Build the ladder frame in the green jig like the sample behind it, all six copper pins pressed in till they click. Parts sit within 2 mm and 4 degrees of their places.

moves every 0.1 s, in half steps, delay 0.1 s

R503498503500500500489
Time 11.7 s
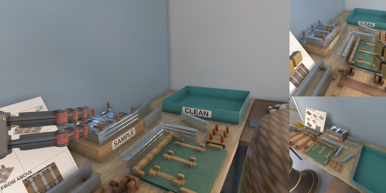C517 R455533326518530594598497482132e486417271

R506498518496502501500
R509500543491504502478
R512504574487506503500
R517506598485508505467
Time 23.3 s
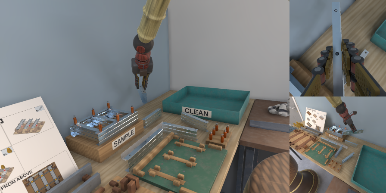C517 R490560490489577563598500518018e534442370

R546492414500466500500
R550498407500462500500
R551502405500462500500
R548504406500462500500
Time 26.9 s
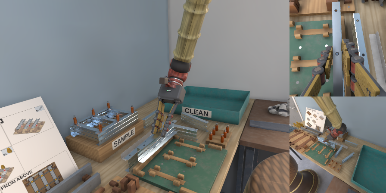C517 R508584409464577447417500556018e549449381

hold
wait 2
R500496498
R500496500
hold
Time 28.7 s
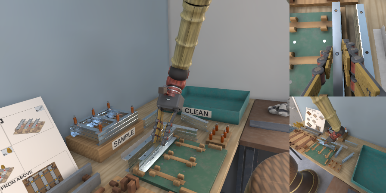C517 R507593409466579448416499554018e547454383

R500506498495500503500
R500504498
R500502498498500502500
hold
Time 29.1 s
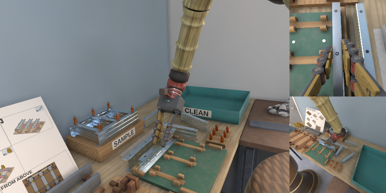C517 R507594409465576446416499554018e547458385

hold
R502496498
hold
hold
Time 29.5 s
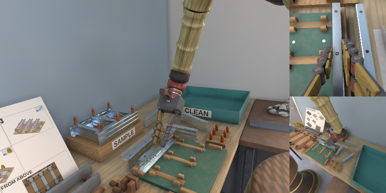C517 R507594409464576445416499554018e547458386

hold
R500498498500500500512
hold
hold
hold
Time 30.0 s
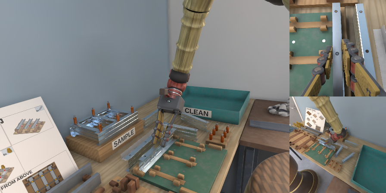C517 R507594409464576445416500554018e547458386

hold
hold
R503494497502500500506
R505476503
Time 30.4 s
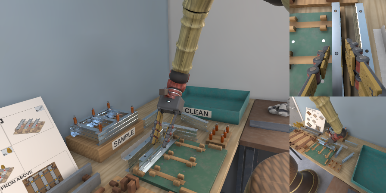C517 R507594409464576445416500554030e547458386

R509456514500504500500
R514454538500514500500
R515466559498528502500
R515480571497536503500
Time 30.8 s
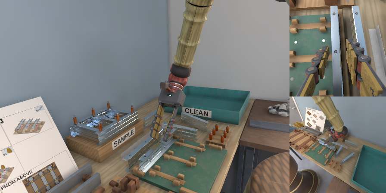C517 R509588413462576448419499558034e550455384

R514490575497538503500
R512492573498538502500
R511494570498538502500
R511492570500538502500
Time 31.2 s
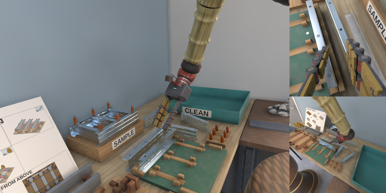C517 R512586431446574459440500580034e559458388

R513492571500538502500
R514492571499540504500
R514494571499540504500
R512494573502538502500
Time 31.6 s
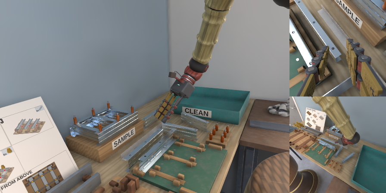C517 R514585447435572475465501594034e565461390

R512492573502538502500
R513492569499538504500
R513494567501538504500
R512494556502532502500
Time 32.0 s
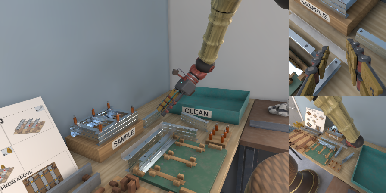C517 R516584461430571491488501599034e567462391

R507494541502524500500
R503494521502514500500
hold
R501496496500500500500
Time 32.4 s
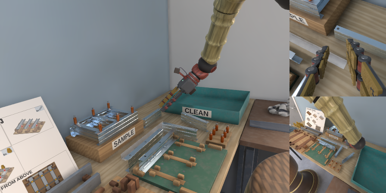C517 R518583471429570504506500600034e569463391

hold
hold
hold
B498505500
